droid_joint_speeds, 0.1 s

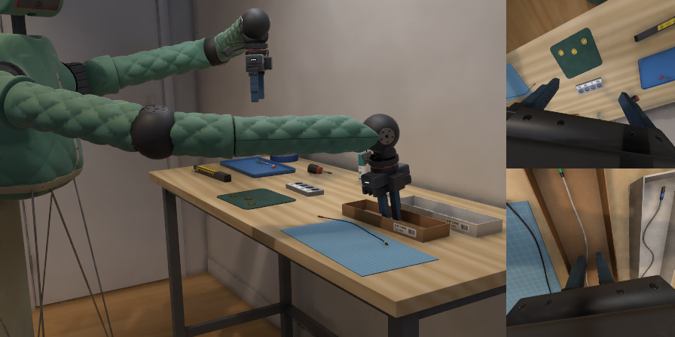R joints 79 20 -77 40 -101 78 -109, 1108 -251 19, 13 10 -99, 78 60 17, 21. L joints 102 36 -88 103 101 -97 69, 751 80 294, 0 0 -100, 0 100 0, 110. Torso joints 649. Camera 1000 -1600 402, -16 97 -19, 99 15 -4

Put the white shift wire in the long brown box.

[0.09, 0.04, 0.01, 0.09, 0.02, 0.11, 0.05, 0.81, 0.00, 0.00, 0.00, 0.00, 0.00, 0.00, 0.00, 0.00, 0.000]
